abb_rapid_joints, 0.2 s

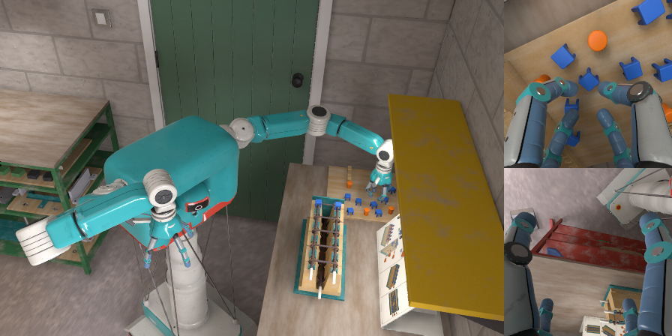R joints 113 83 -69 119 -52 103 157, 322 -267 369, 0 1 -100, 0 100 1, 126, tips 0 -73 123, 72 0 123, 0 72 123, -72 0 123. L joints 57 80 -60 60 -85 83 -131, 474 621 85, -1 0 -100, -56 -83 0, 34, tips 0 23 123, 23 0 123, 0 -24 123, -23 0 124. Torso joints 393. Base. Camera 1027 -716 1287, -53 58 -62, 73 69 1
T_ROB_R: MoveAbsJ [113.4,82.6,-69.0,119.0,-51.6,103.0,157.0], vmax, fine, tool0;
T_ROB_R: g_MoveTo 126.1;
T_ROB_R: Set_thumb [0.0,-72.6,123.2];
T_ROB_R: Set_index [72.4,0.0,123.3];
T_ROB_R: Set_middle [0.0,72.4,123.3];
T_ROB_R: Set_ring [-72.4,0.0,123.3];
T_ROB_L: MoveAbsJ [57.2,79.7,-60.3,60.3,-85.4,82.6,-131.4], vmax, fine, tool0;
T_ROB_L: g_MoveTo 33.8;
T_ROB_L: Set_thumb [0.0,23.4,123.1];
T_ROB_L: Set_index [23.3,0.0,122.7];
T_ROB_L: Set_middle [0.0,-23.8,123.2];
T_ROB_L: Set_ring [-23.4,0.0,123.7];
Set_torso [392.6];
Set_base [0.0,0.0,0.0];

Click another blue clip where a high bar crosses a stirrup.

T_ROB_R: Set_ring [-72.3,0.0,123.3];
T_ROB_L: MoveAbsJ [57.0,79.5,-60.3,60.4,-85.5,82.3,-131.2], vmax, fine, tool0;
T_ROB_L: g_MoveTo 34.0;
T_ROB_L: Set_thumb [0.0,23.2,123.0];
T_ROB_L: Set_index [23.4,0.0,122.7];
T_ROB_L: Set_middle [0.0,-23.1,123.2];
T_ROB_L: Set_ring [-23.5,0.0,123.7];
